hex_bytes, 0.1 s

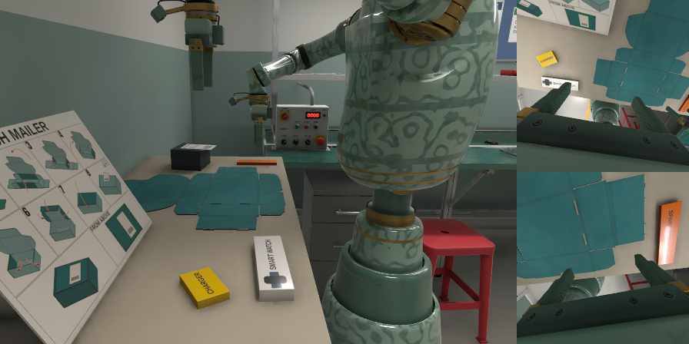R 2 243 1201, 0 100 -9, -4 9 100, 110. L -116 36 801, 0 100 0, 3 0 100, 110. Base. Camera 361, 0 28 96, 100 -1 0

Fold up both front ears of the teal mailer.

79282289380080281C51777F8418E37ED805800174800800800
